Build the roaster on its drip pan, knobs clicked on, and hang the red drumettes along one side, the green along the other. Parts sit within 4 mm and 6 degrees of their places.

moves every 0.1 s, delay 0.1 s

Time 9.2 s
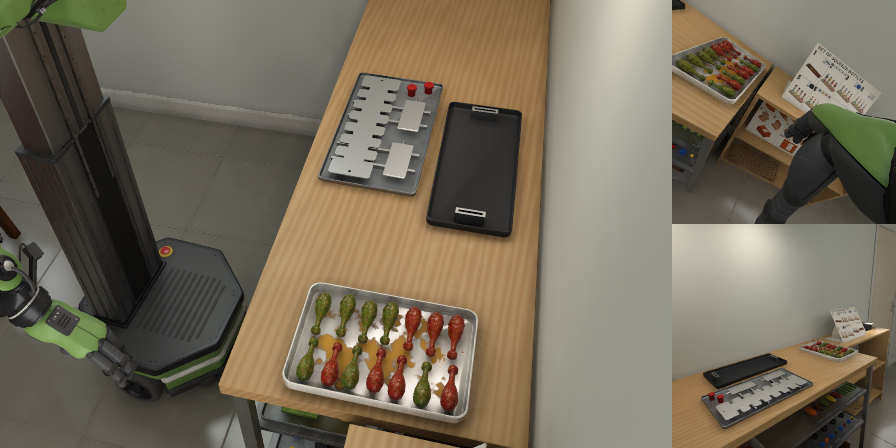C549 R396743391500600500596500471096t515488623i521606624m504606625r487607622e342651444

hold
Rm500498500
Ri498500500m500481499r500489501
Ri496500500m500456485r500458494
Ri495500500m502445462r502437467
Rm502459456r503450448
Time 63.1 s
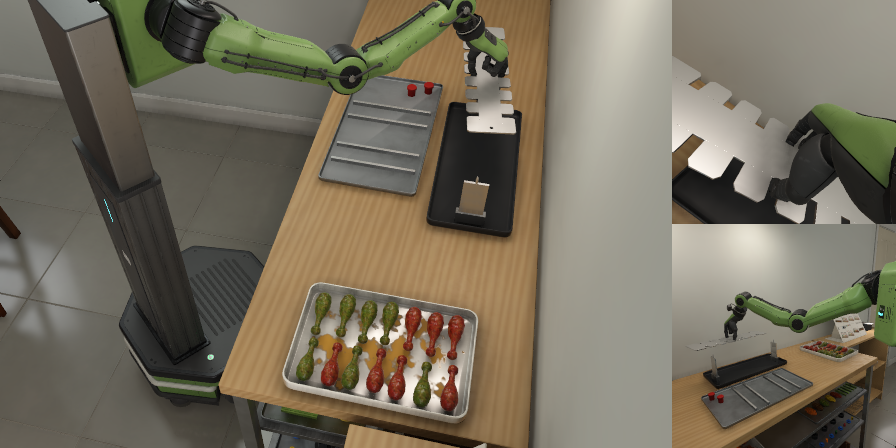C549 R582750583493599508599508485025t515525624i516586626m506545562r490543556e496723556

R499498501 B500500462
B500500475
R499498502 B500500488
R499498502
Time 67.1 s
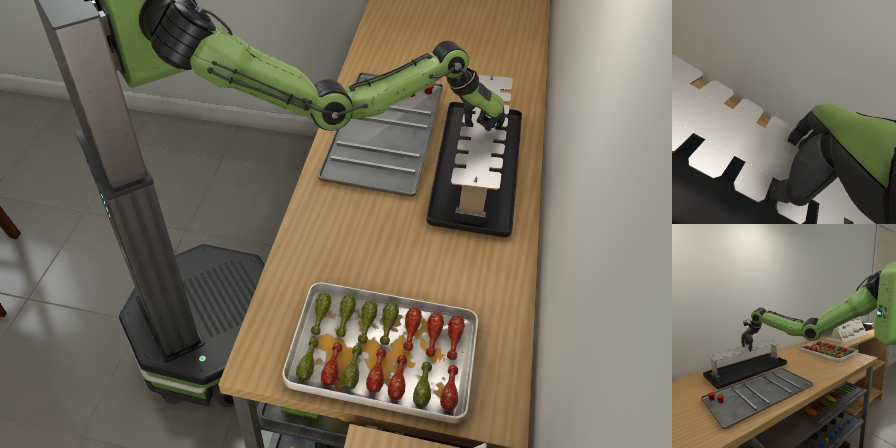C549 R579770568496599509597506477027t515523624i515586626m506545562r490543556e488735545

Rt500468499i500517499m500498507r500499505
Rt501461496i501522496m500499508r500499506
Rt502465491i501511497m500500506r500499506
Rt500488497i500503499m500500505
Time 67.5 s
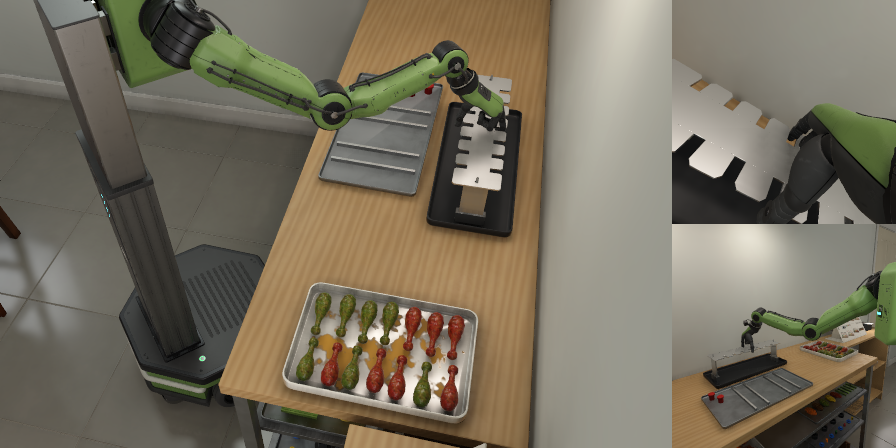C549 R579770568496600509597506477078t516483621i516607623m506544571r490541563e488735545

Rt499503502r500499503
Rt499510504i500499501
Rr500500501
Rt500503501
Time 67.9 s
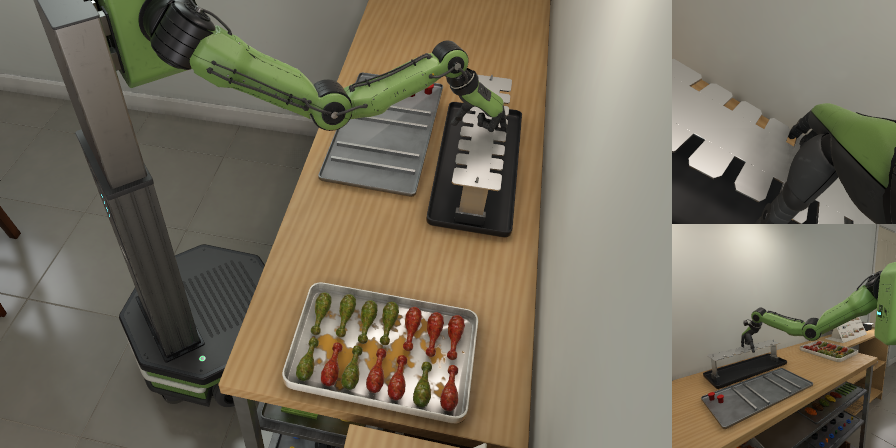C549 R579770568496600509597506477073t515487623i515606624m506543574r490540566e488736545

hold
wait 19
R501500500
hold
hold
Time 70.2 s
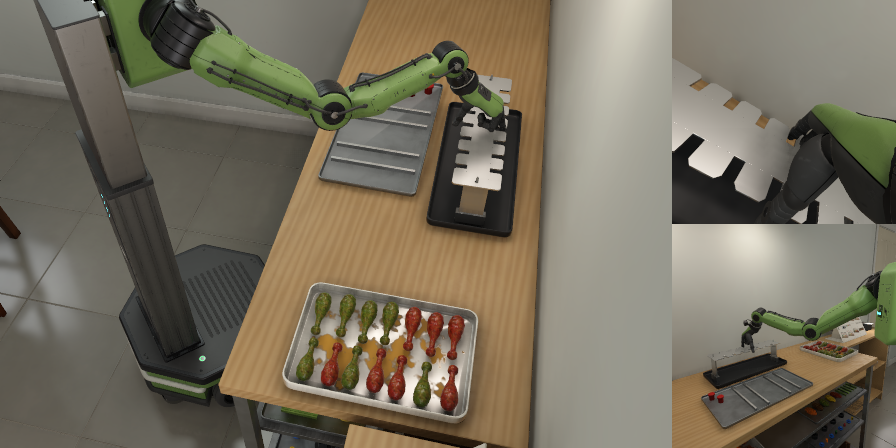C549 R579770568496600509597506477071t515488623i516605624m506543574r490540566e488735545

hold
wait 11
R499492500
R499484501
R499473503500499500500
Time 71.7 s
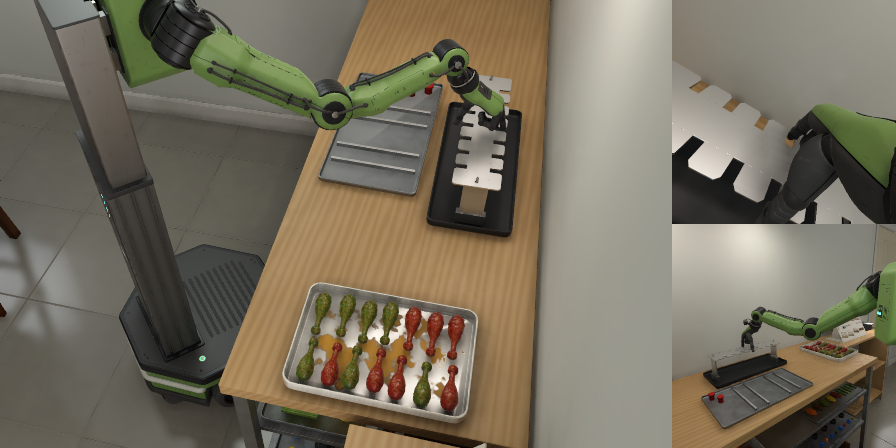C549 R579768568496600509597506477071t515488623i516605624m506543574r490540566e488735545

R498469509499497501500t500509501i500496501
R492477529498488501500t500517501i499488501
R486490550497480501500i499488501
R481498560497476501500t500513500i500491499
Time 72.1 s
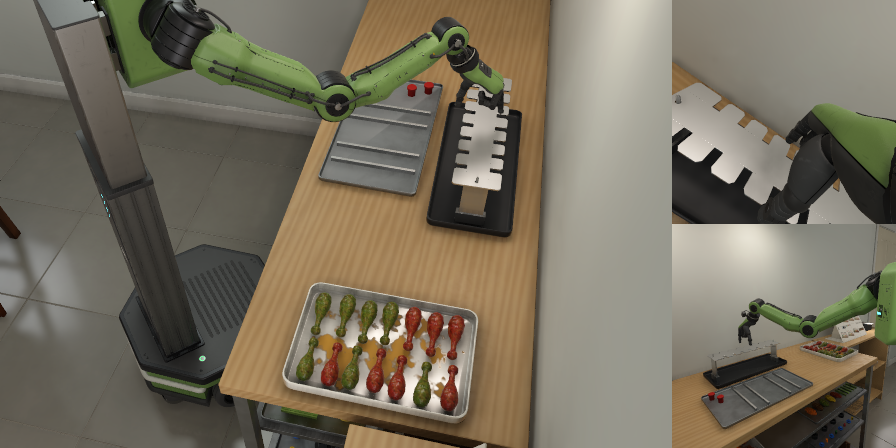C549 R577758576495600507599506488054t515500624i515595626m506543574r490540566e490732548

R479501561497475500500t500514500i500491499
R477506560497476499500t500514500i500489500
R476511558498476499500t500506500i500487500
R474517557498477498500t500503500i500495500
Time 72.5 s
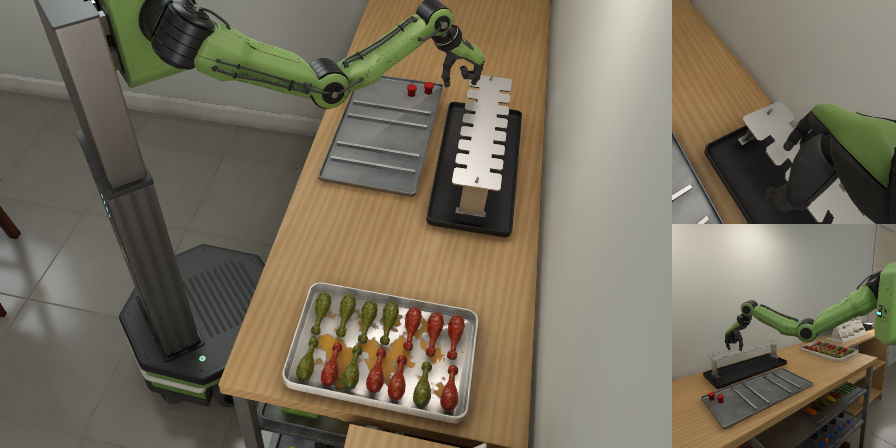C549 R567759601494600500597506524032t515516624i515582625m506543574r490540566e486733561

R473522555499478498500t500502500i500495500
R472524554499479497500t500502500i500497500
R471524552499479497500t500499500i500498500
R471522549500481497500t501506499i501493499m500500499r500500499
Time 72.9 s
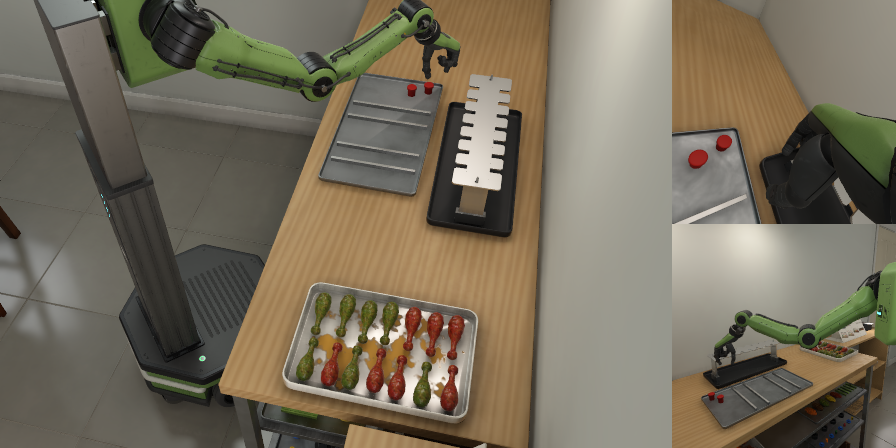C549 R555770626499600495582503557027t515518624i515576625m506543574r490540566e477738575

R473519544500483496500t500502500i500497500m500500501r500499500
R477516534500486497500t501509499i501491499m500500498r500500498
R483511523500491498500t499498501i499503501m500500501r500500501
R491505512501496499500
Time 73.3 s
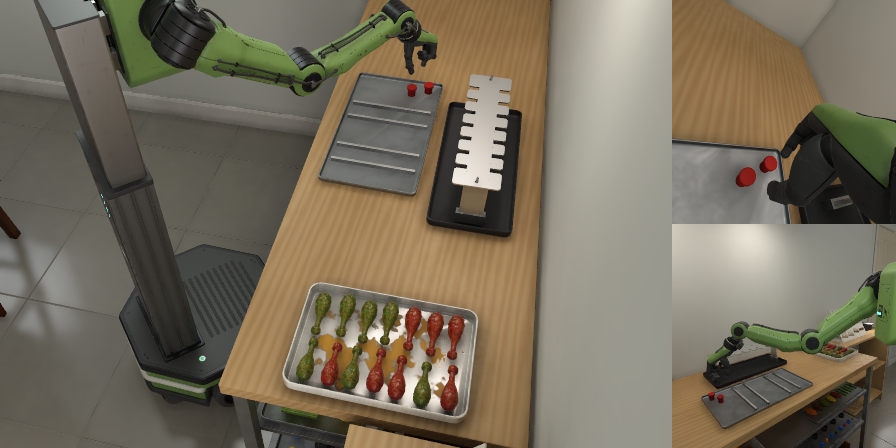C549 R546777640504600495569501572018t516523624i516569625m506543573r490540565e471739581

hold
R500500501500500500500i500501500
hold
hold
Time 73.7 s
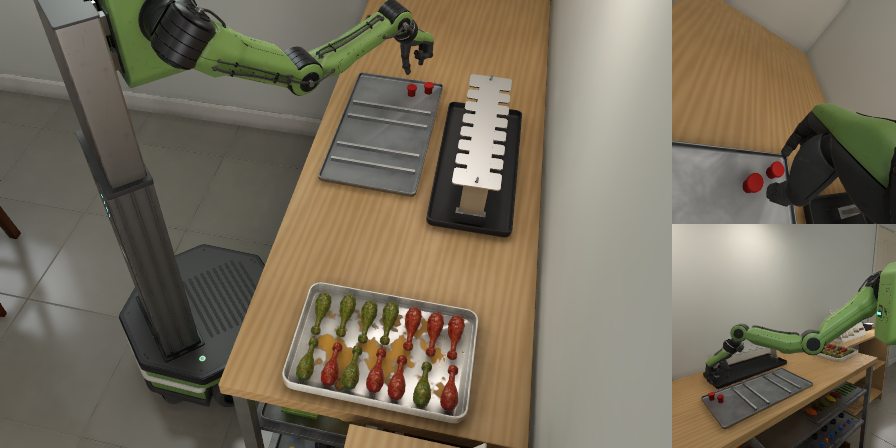C549 R545777642505600496568500573025t515519625i515574626m506543574r490540566e470739582

R499511500
R499522500
R499531500
R499533500
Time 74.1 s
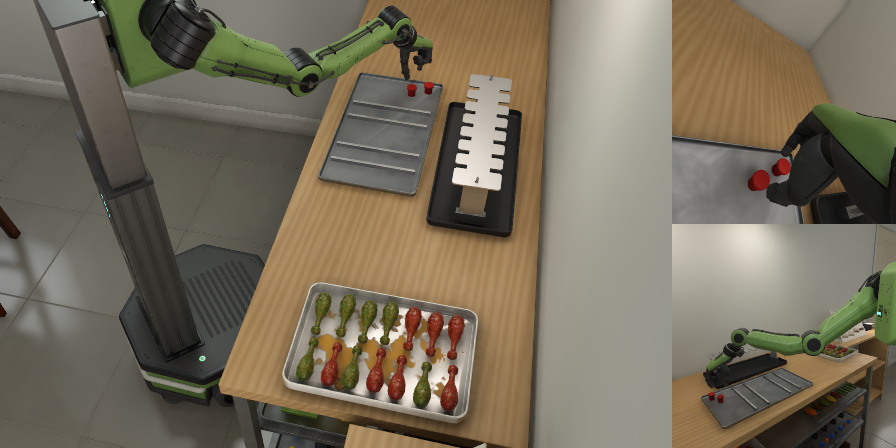C549 R545783642505600496568500573025t515519625i515574626m506543574r490540566e469740582

R498529500
R499521500
R500511500
hold
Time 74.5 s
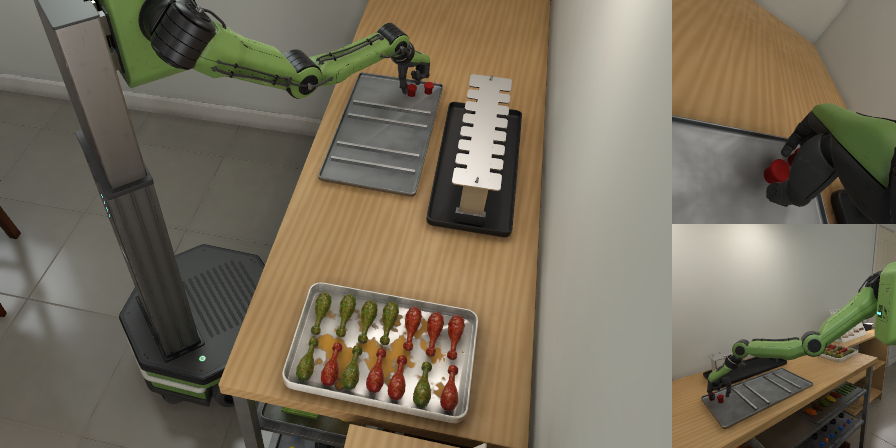C549 R544795642505600495568500573025t515519625i515574626m506543574r490540566e469741581

R500500500
R500500500500499500500t500506500i500495500
Ri500494500
R500499500500500500500t500506500i500494500
Rt500506500i500494500
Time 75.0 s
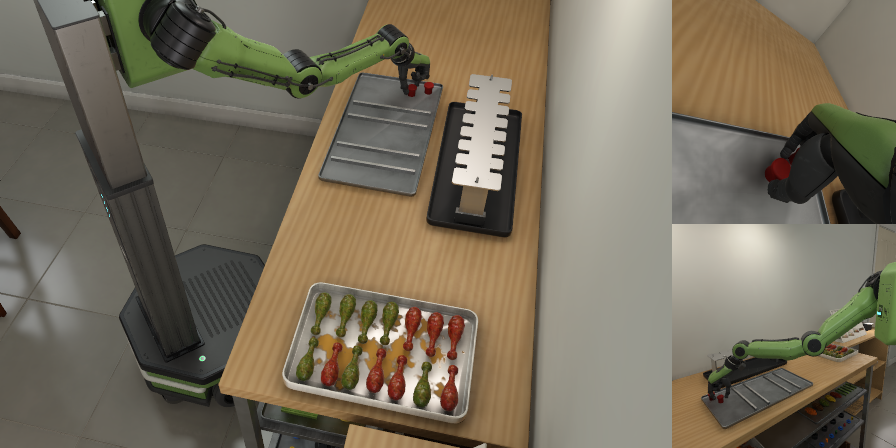C549 R544795642505600495568500574016t515525625i515569626m506543574r490540566e469741581

Rt500505500i500494500
Rt500506500i500493500
Rt501507498i501492498m500500499r500500499
Rt501515495i502485495m500500497r500500497
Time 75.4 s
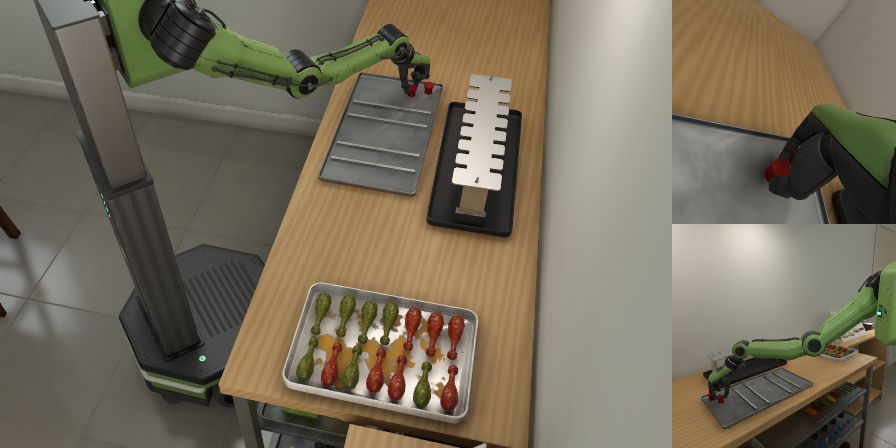C549 R544795642505600495568500573012t515527625i515565626m506543574r490540566e469741581

Rt502521492i503480492
Rt502521493m500500497r500500497
R500499500t502522493i503480493m500500497r500500497
R500490501m500500497r500500497
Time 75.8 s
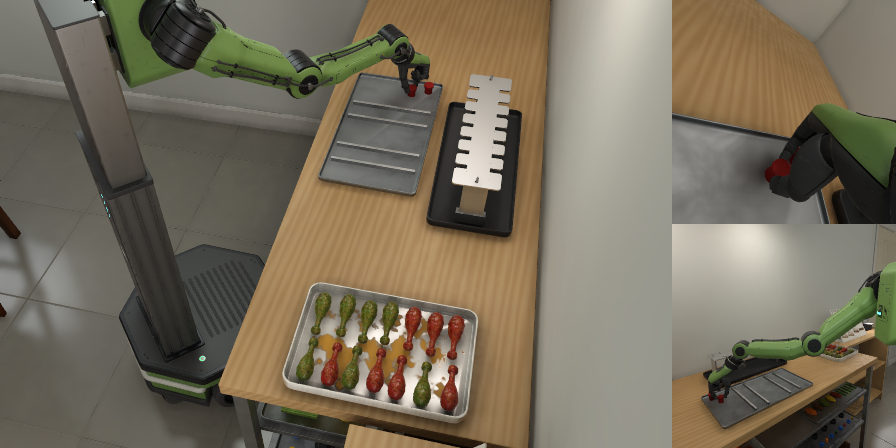C549 R544795642505600495568500573011t515528624i515564625m506544571r490540563e469741581

R501481501500499500500m500500497r500500497
R500477500
R499478500m500500497r500501497
R499486500
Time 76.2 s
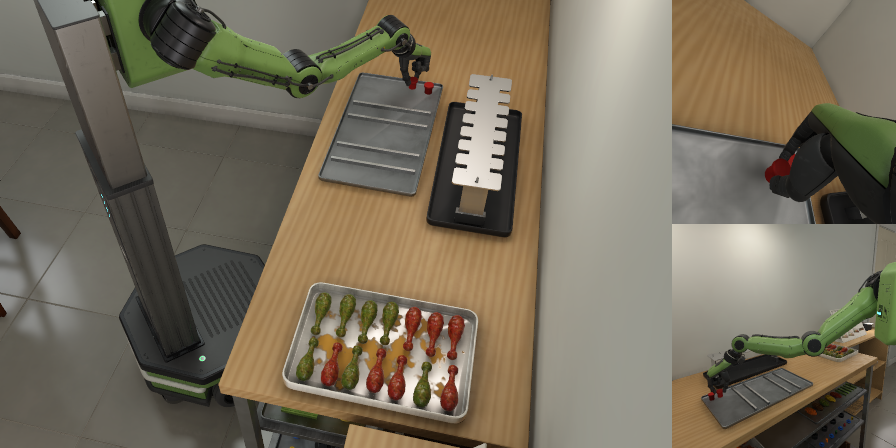C549 R544786642505600495567500574011t515528624i515564625m507544567r490541559e469741581

Rm500500497r500501498
hold
Rm500501498r500501499
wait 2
R505496491500503501500t503530489i505471488r500501500
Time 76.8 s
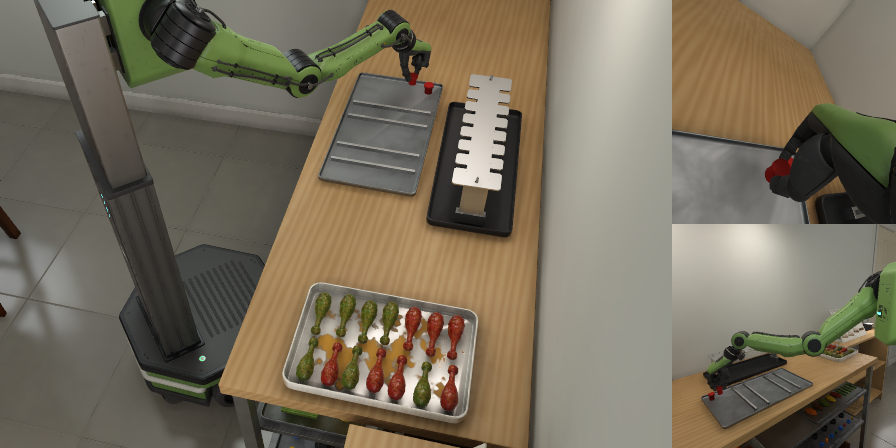C549 R544785642505600495567500574011t515528624i515564625m507545564r490542556e469741582

R511490480499506502500t504534486i506468485m500500499
R517484468499510502500t504534486i506467485r500501499
R521479458498513503500
R522476450498515504500t506534486
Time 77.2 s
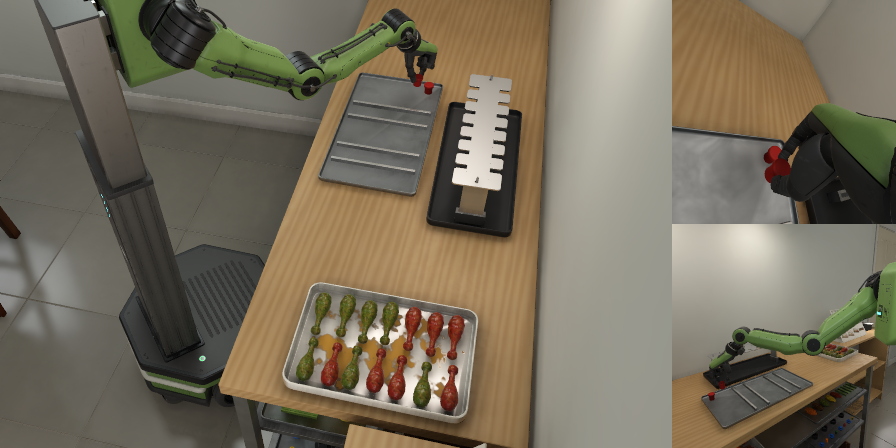C549 R548781635503600494573502568010t514529624i516564625m507545563r490543556e471741578

R523473447498517503500
R522473445498518503500
R521472444498518503500
R520472443498518502500
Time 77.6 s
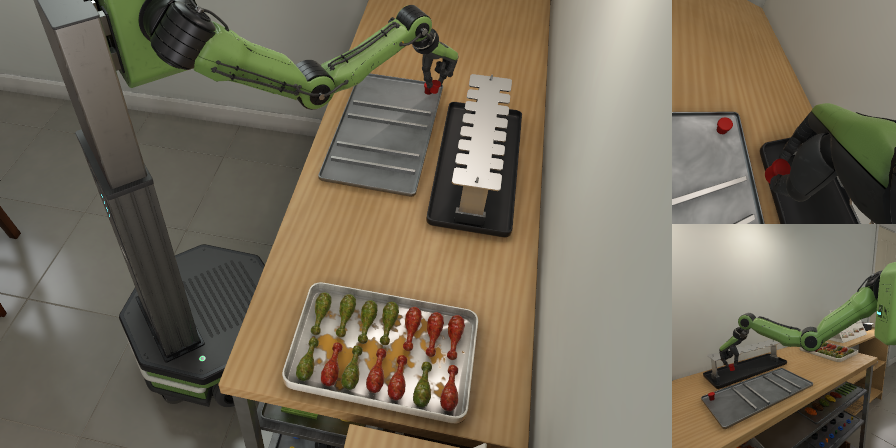C549 R558769610495600491589508545010t514529624i515564625m507545563r490544555e480739566

R518472442498518501500
R516473442498519501500
R514474441498519501500
R513482439498520500500
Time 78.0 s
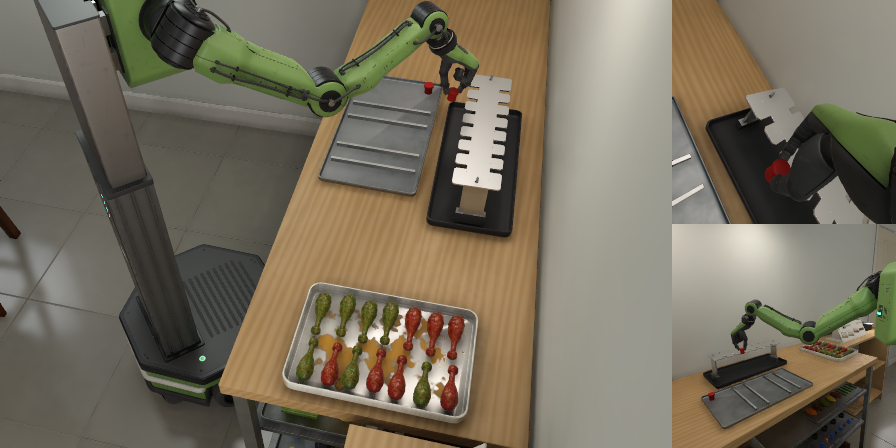C549 R566757585491599491598511519010t514529624i515564625m507545563r490544555e487735554

R512491436498521499500
R509498434498522499500
R507499433498522498500
R505499433498523497500
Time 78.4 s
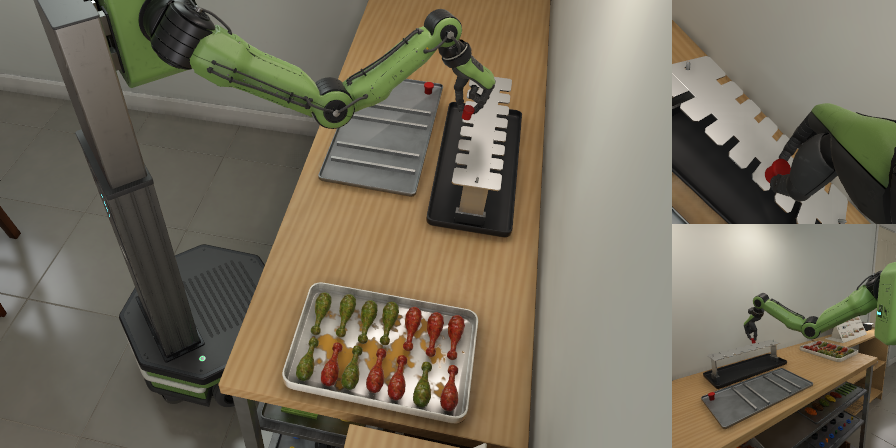C549 R571753558489599492599510487010t514529624i515564625m507545563r490544555e490734538

R502499434498523496500
R499500438498522495500
R497501444498521495500
R497502456499516496500
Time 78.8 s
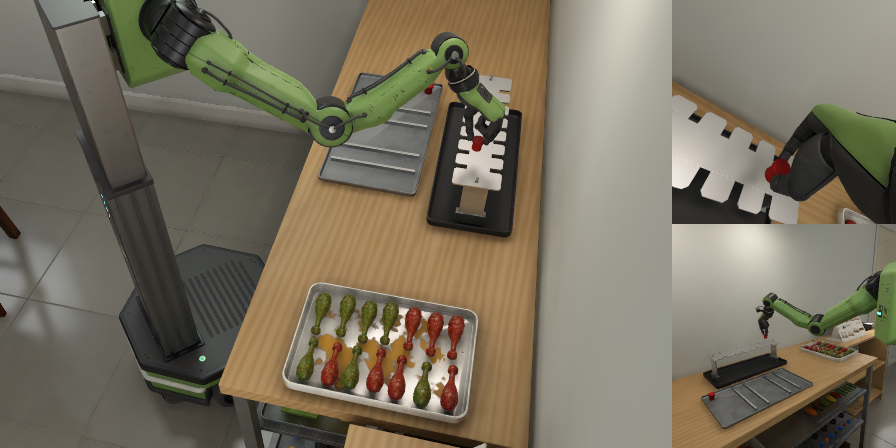C549 R572753534492599493591504459010t514529624i515564625m507545563r490544555e489733526

R497502469499511497500
R497502484499506498500
R498501495
hold
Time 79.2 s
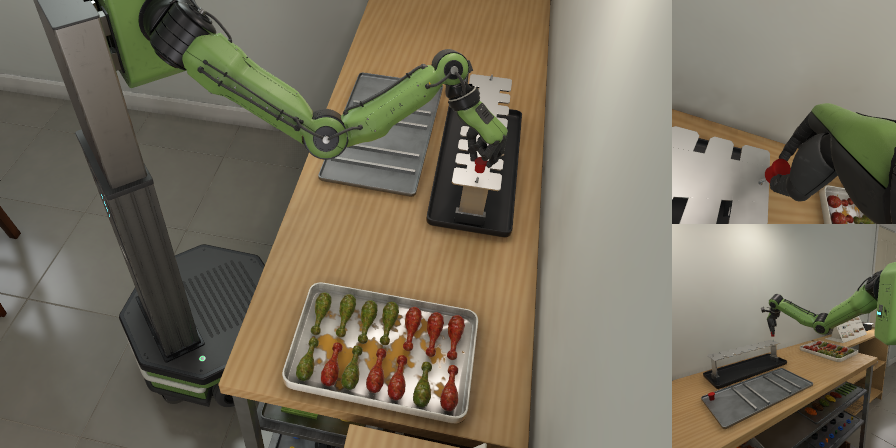C549 R571754520496600493582499443010t514529624i515564625m507545563r490544555e487733518

hold
R499505500499499501500
R499511499
R500512500499499500500
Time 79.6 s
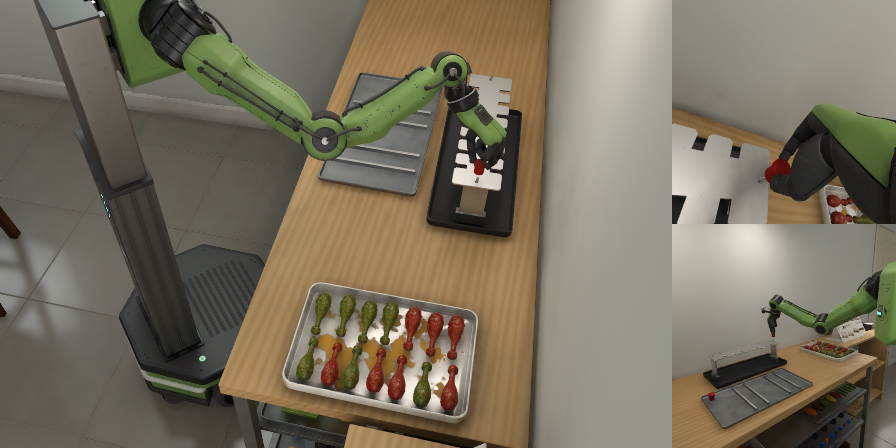C549 R571756520495600492582499443010t514529624i515564625m507545563r490544555e486734517

R500510500
R500508500
R500507501t507534485i506468485
hold
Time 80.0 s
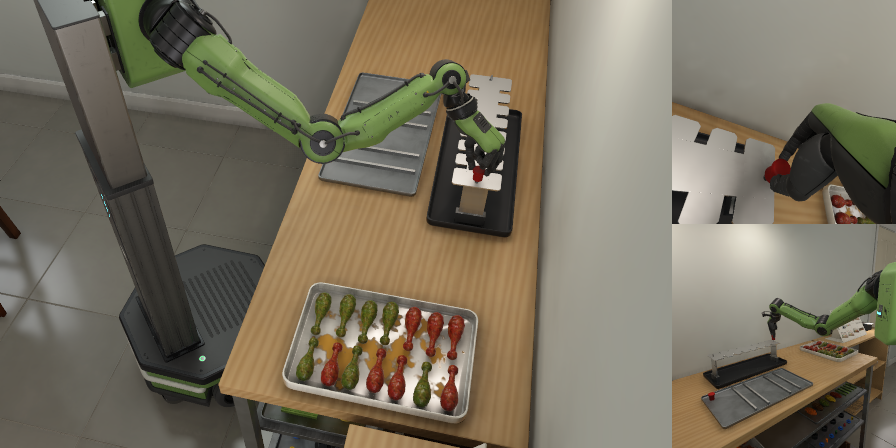C549 R571760520496600492583499444010t514529624i515564625m507545563r490544555e485735517

hold
R500500500
Rt502533486
R500501500
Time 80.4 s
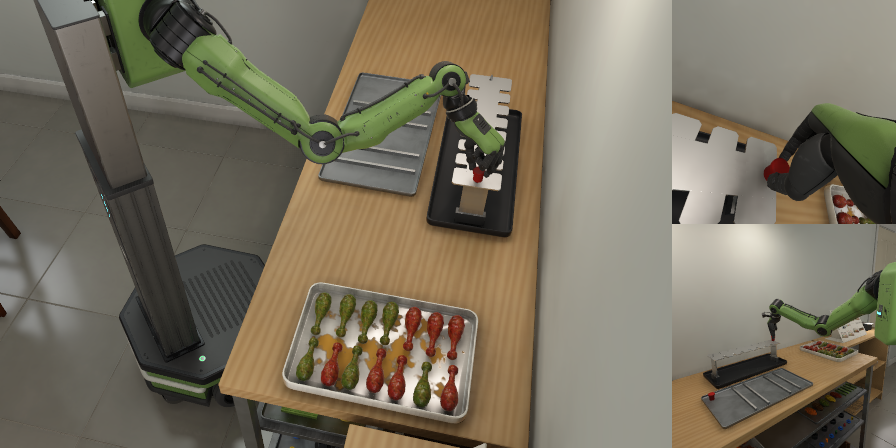C549 R571760520496600492583499444010t518529624i515564625m507545563r490544555e485736517

R500504500
R500507500
R500509500500499500500
R500509501
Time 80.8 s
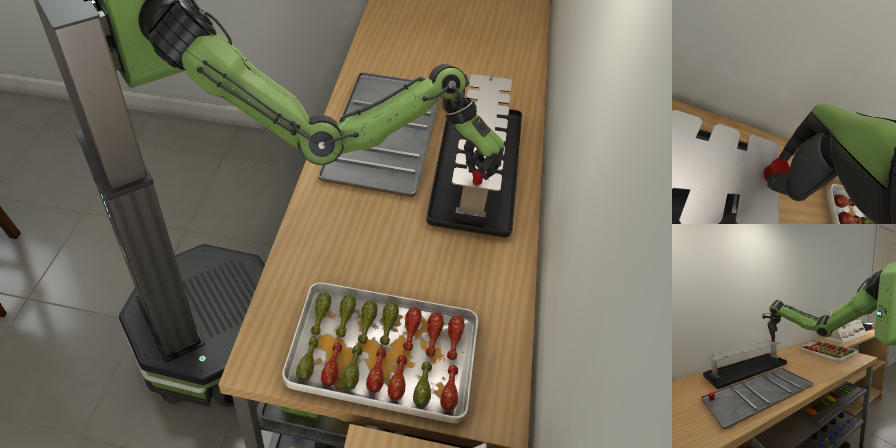C549 R571762520496600492583499444010t518529624i515564625m507545563r490544555e484737517

R499508500t500533486
hold
hold
R500507500
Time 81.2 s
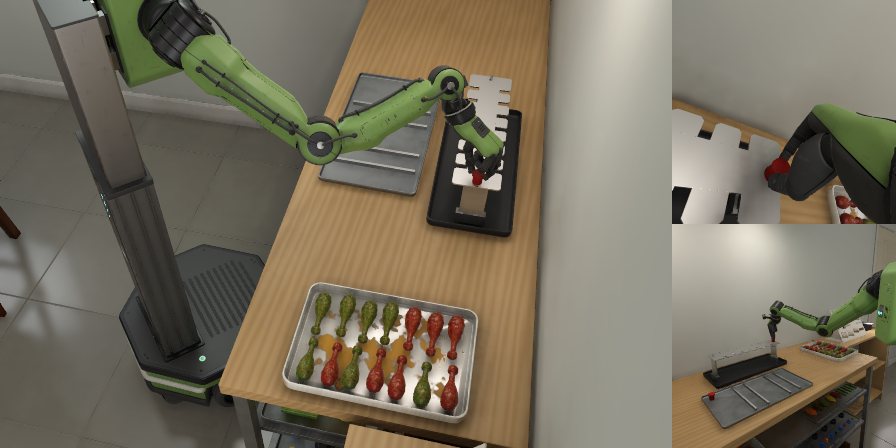C549 R571763520497600492583498444010t517529624i515564625m507545563r490544555e484737517

hold
R501504499
R502501499t500526491i505474490
Rt500509498i501491498
